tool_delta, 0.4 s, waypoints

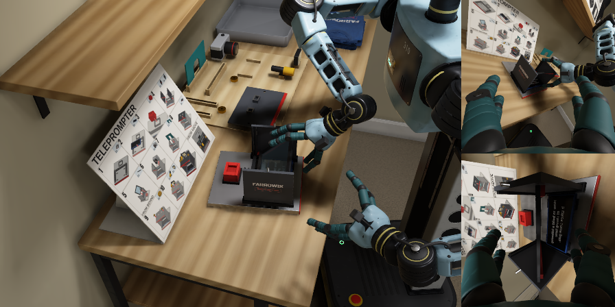R 114 890 920, -69 71 11, 70 70 -11, 112, tips 19 -65 131, 19 64 131, -19 63 131, -19 -64 131. L 185 810 672, -51 20 83, 66 -53 53, 112, tips 19 66 131, 19 -66 131, -19 -66 131, -19 66 131. Base. Camera 1024, -4 69 72, 100 5 0

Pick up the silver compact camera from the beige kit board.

R500500489500500500499t500499500i500501500m500501500r500499500 L500500500500500500500t500500500r500500500 B500500500
